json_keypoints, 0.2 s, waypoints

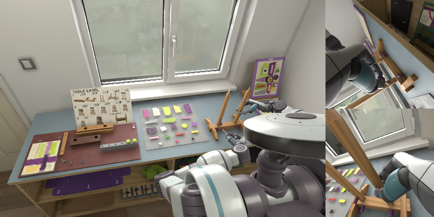R 774 -390 162, 0 82 -57, 100 1 1, 14, tips 21 42 153, 29 75 154, 7 76 154. L 622 -244 112, 94 23 -26, -19 96 19, 1, tips 22 -43 153, 25 -73 154, 9 -56 78. Base. Camera -140 383 1112, 73 -16 -67, -19 -98 2
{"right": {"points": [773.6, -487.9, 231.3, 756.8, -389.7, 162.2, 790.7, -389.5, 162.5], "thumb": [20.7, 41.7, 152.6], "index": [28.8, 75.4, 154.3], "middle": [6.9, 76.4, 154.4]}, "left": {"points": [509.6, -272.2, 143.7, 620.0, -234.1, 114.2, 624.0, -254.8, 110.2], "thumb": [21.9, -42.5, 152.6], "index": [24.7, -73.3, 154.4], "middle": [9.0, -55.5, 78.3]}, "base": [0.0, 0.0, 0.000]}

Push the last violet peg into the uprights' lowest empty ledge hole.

{"right": {"points": [773.3, -488.7, 222.9, 762.6, -390.8, 153.6, 782.7, -390.6, 153.7], "thumb": [18.6, 67.9, 142.6], "index": [29.4, 55.4, 146.5], "middle": [6.9, 64.6, 149.6]}, "left": {"points": [512.9, -321.0, 122.5, 628.3, -292.0, 103.7, 630.5, -311.2, 98.6], "thumb": [23.5, -53.5, 149.5], "index": [26.3, -61.7, 150.6], "middle": [9.0, -55.6, 78.2]}, "base": [0.0, 0.1, 0.000]}
